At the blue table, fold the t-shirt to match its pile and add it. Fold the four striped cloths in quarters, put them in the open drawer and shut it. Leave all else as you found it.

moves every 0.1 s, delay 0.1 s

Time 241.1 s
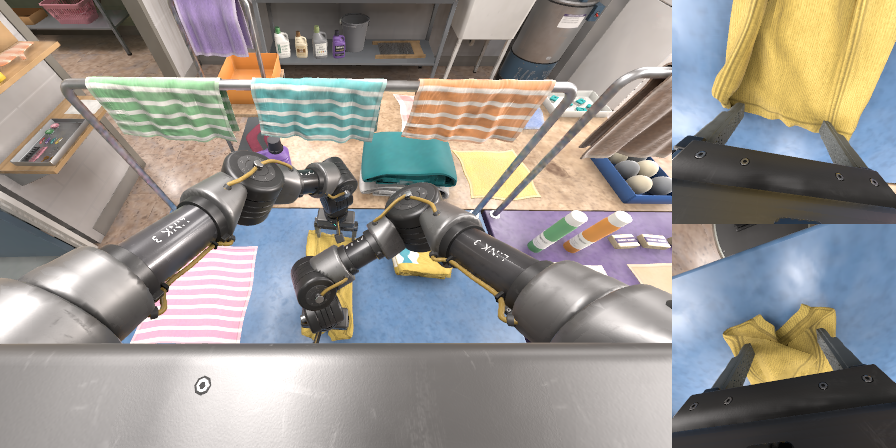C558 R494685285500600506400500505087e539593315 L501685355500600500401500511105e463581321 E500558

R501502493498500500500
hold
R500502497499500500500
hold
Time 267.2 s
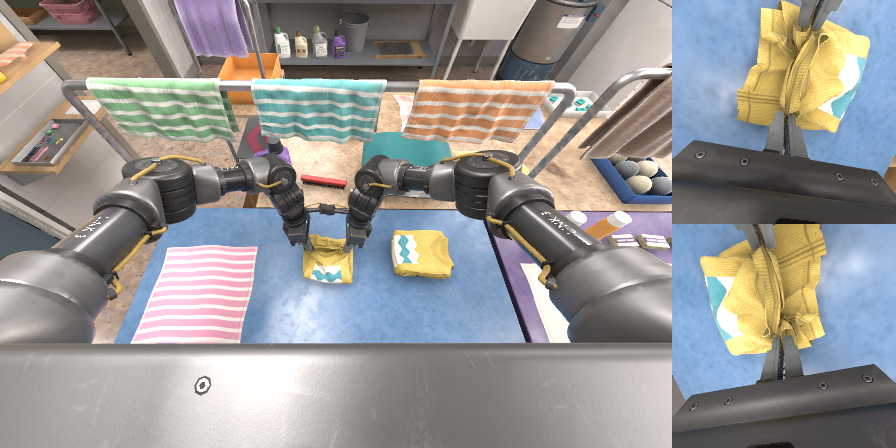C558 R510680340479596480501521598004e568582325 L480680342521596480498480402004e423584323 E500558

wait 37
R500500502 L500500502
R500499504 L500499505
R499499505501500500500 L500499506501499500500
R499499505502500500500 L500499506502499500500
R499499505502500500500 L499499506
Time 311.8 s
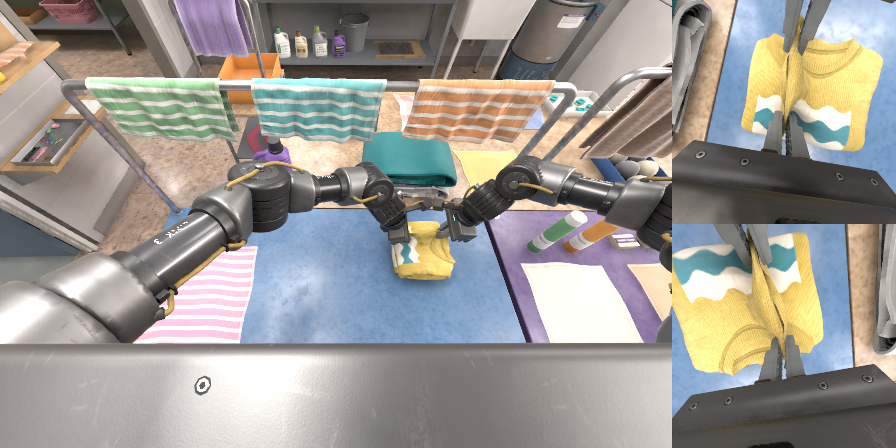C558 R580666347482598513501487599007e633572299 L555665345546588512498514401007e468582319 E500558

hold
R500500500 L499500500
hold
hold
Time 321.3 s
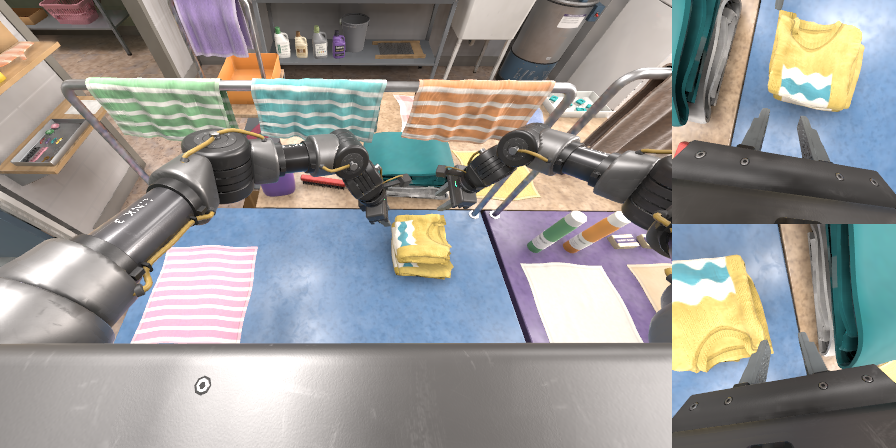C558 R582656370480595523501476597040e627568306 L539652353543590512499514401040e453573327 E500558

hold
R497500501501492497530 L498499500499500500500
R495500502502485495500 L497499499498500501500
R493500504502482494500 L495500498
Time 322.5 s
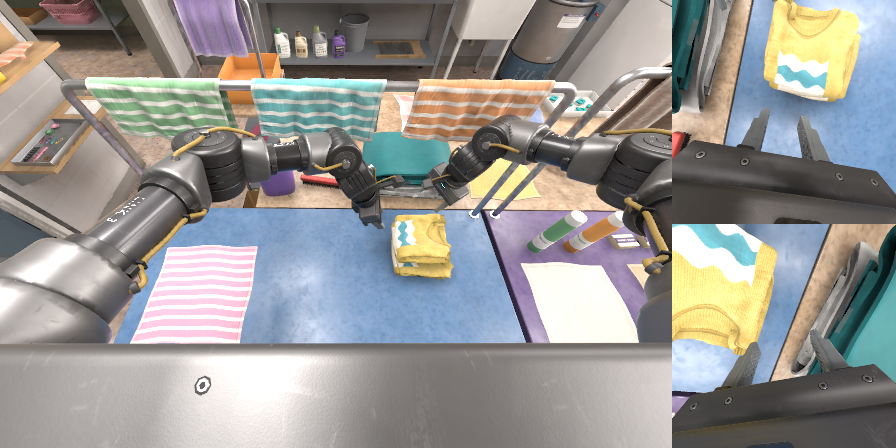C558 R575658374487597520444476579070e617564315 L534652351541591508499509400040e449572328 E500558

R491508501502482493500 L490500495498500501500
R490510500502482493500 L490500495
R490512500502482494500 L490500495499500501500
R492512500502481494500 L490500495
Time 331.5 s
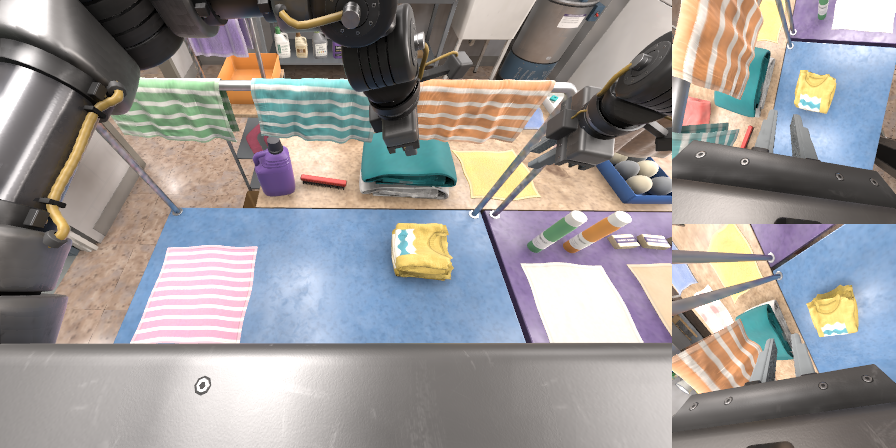C558 R599582344503592539479539410022e643510280 L537577346542586529498532405020e448516328 E500558

R509469514503486496500 L508473513504500499500
R509469517502491498500 L509474518504500499500
R508470520e491482500 L509475521504500500500
R507472522e486476503 L508478524504500500500
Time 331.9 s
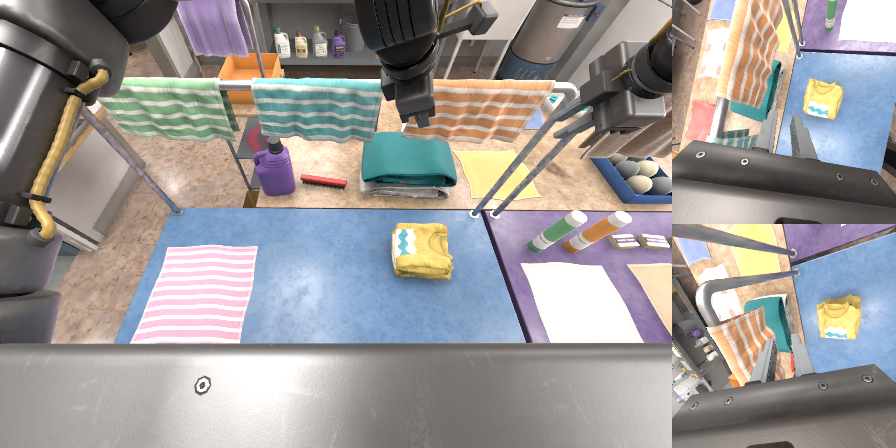C558 R603569350500590543498543410022e644507277 L541565352543584533499538407020e451509325 E500558

R506475524e485479506 L506481525504500499500
R506479524 L505485524
R505485523 L505490523
R505492522 L505495522
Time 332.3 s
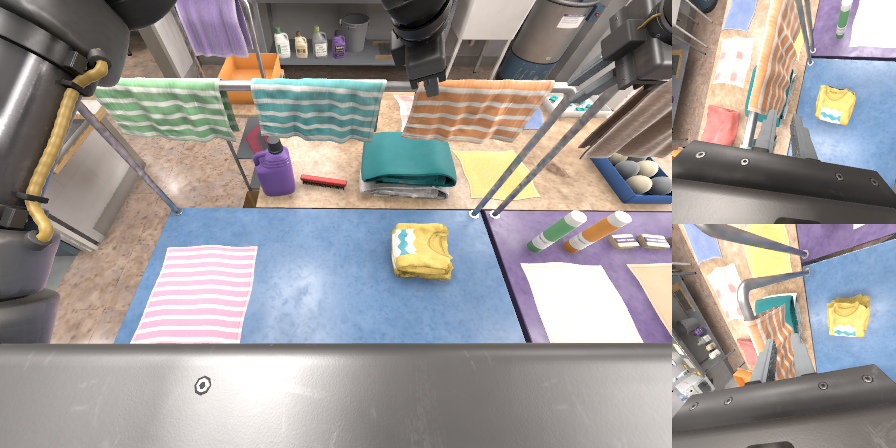C558 R606558359500591542498542409022e639499279 L544557362544582537499542409020e455506322 E500558

R505497521 L505499521
R504500520 L504503518
R502503519 L503505516
R501504517 L501506515
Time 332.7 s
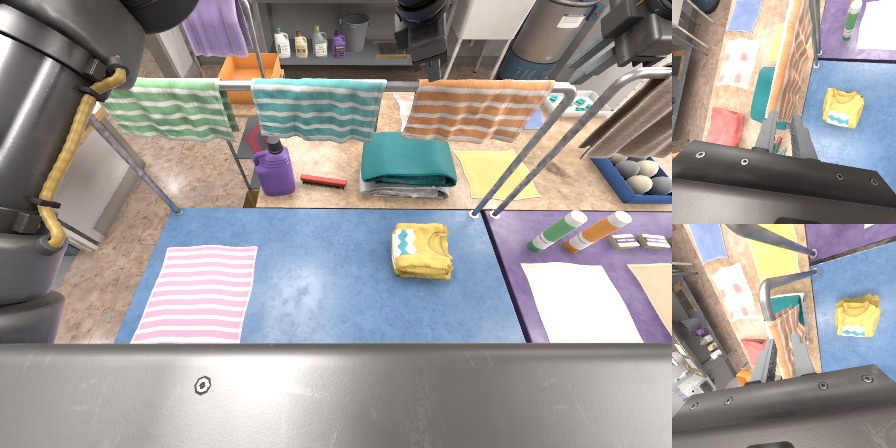C558 R607556368500591542498542409022e634497284 L546556370544582537499542409020e459506322 E500558

R501505514 L500506514
R500503509 L501504508
R500501503
hold
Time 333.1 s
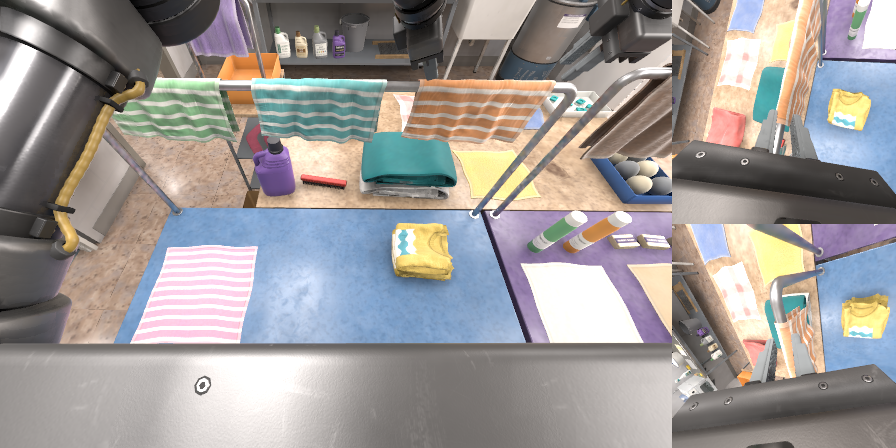C558 R608558374500591542498542409022e632498288 L547559375544582537499542409020e462508321 E500558

hold
hold
hold
hold
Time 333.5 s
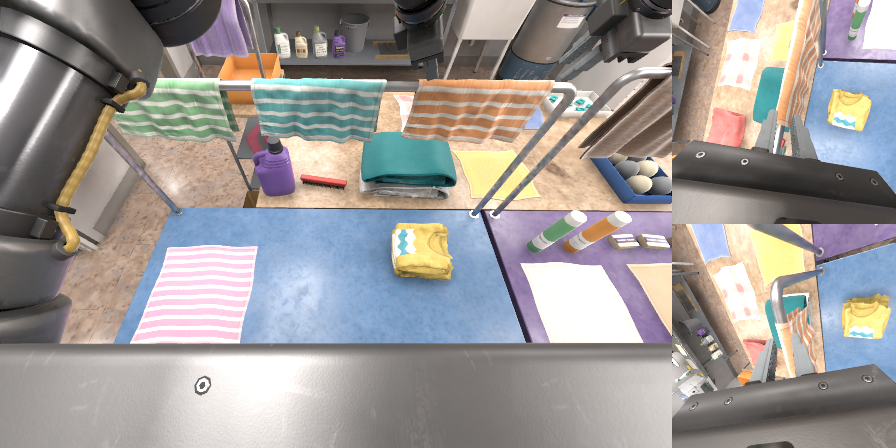C558 R608558374500590543498543410022e632498288 L547559375544582537499542409020e462509322 E500558

hold
hold
hold
R499501500500500500510 L499502500500500500512
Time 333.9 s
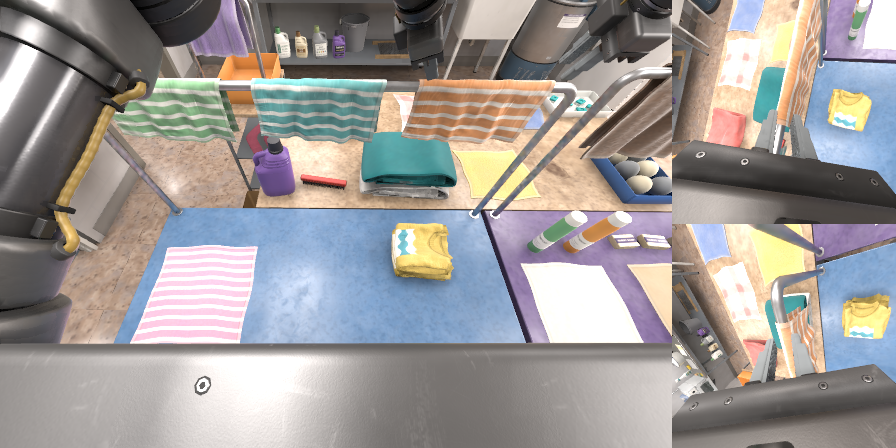C558 R608558374500590543498543410022e632498288 L547559375544582537499542409020e462508322 E500558

R498503502 L499504501
R498505503 L500506503
R499507504 L500506503
R499508504 L500507503
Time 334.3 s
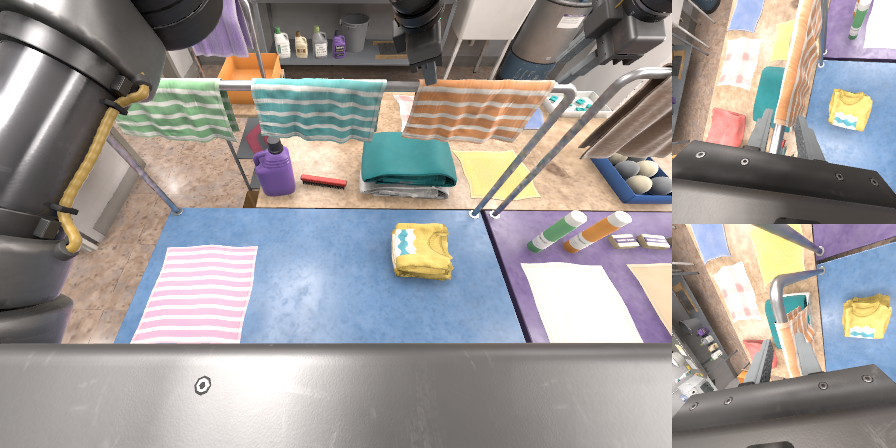C558 R608559375500590543498543410032e632499289 L547560376544582537499542409032e462509322 E500558

R499508503 L500508503
R499508503 L500509503
R499509503 L500508503
R499509504 L500508504
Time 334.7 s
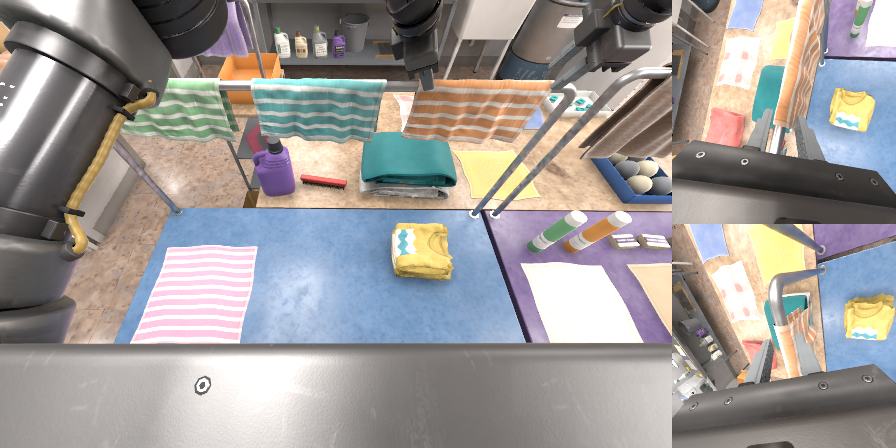C558 R607563376500590543498543410032e631500290 L547564377544582537499542409032e462512323 E500558

R499509505 L500508504
R500508505 L501508504
R500508504 L503507503
R500508503 L504507502
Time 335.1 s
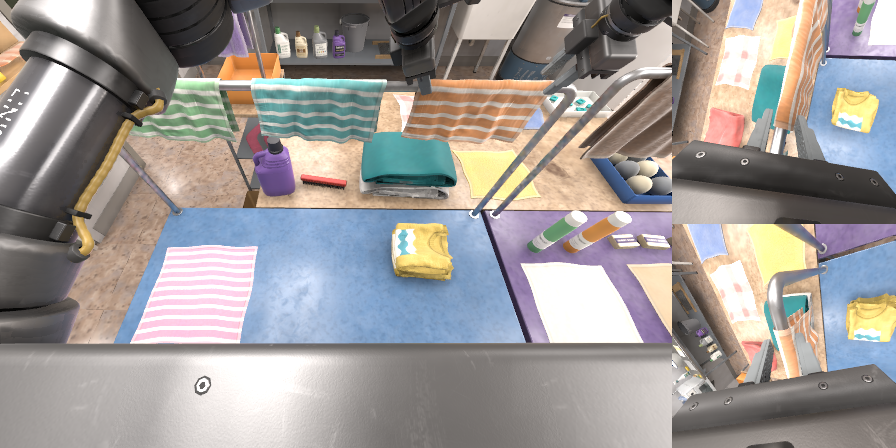C558 R607566378500590543498543410032e631502292 L547567379544582537499542409032e463514323 E500558

R499507502 L504506502
R499505502 L503504502
R499504502 L503503501
hold
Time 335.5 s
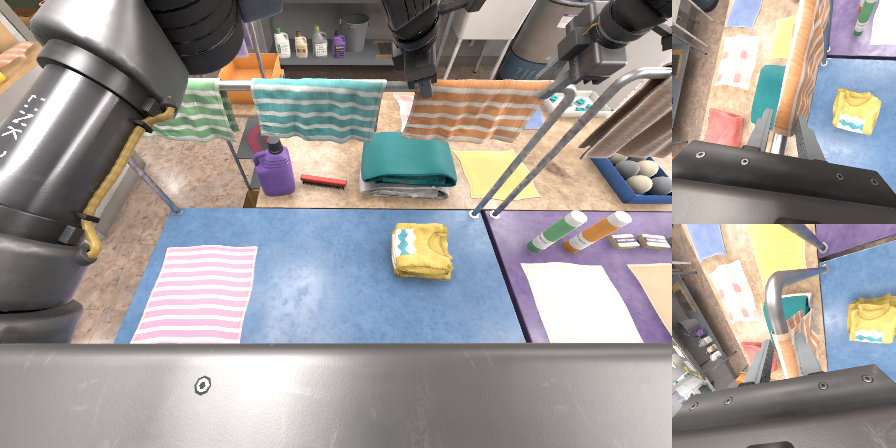C558 R607569379500590543498543410032e631503293 L549569380544582537499542409032e465516323 E500558

R500501500 L500501500
hold
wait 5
R500500499500500500497 L500500500500500500497
hold
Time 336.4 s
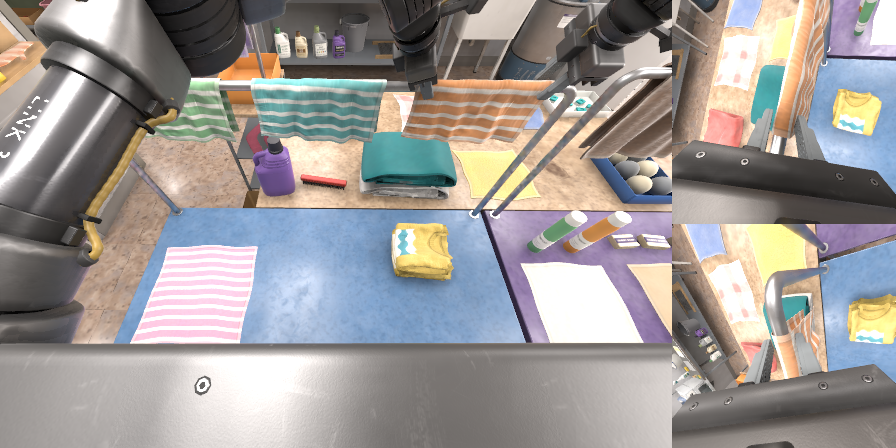C558 R607570379500590543498543410032e631504294 L549570380544582537499542409032e466516323 E500558

hold
R500499500500500500497 L500499500500500500497
hold
R499500500500500500497 L499500500500500500497
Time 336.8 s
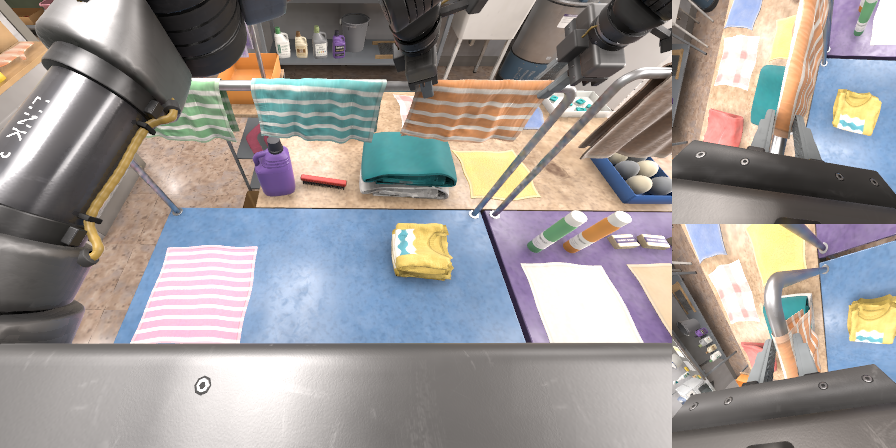C558 R607570379500590543498543410026e631504293 L549570380544582537499542409026e466516323 E500558

hold
R500500499500500500497 L499500500500500500497
hold
R500501500499500500490
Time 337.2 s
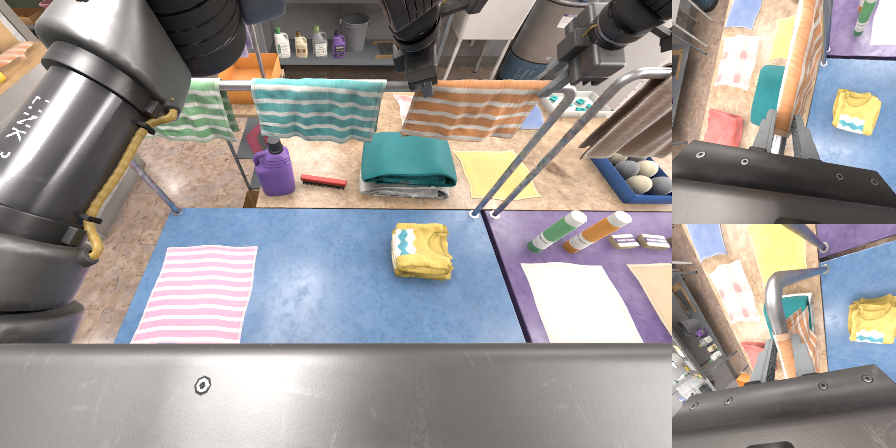C558 R607570379500590543498543410022e631504293 L549570380544582537499542409023e466516323 E500558

R500501500499500500497
hold
hold
hold
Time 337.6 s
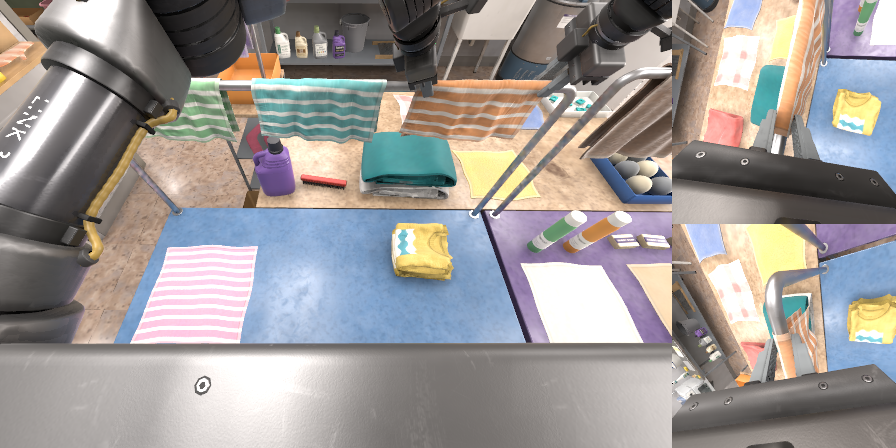C558 R607570380500591542498542409022e631504294 L549570380544582537499542409023e466516323 E500558

hold
hold
hold
R500500499 L500499500
R500499499 L500498500
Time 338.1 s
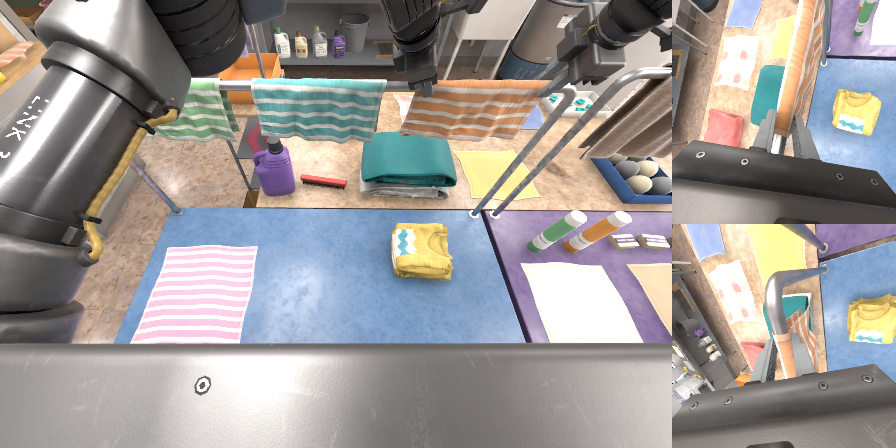C558 R607570379500591542498542409022e631504294 L549570380544582537499542409023e466516323 E500558

R500498498 L500498499
R500497498 L500497499
R500497498 L500497499
R499496497 L500496498
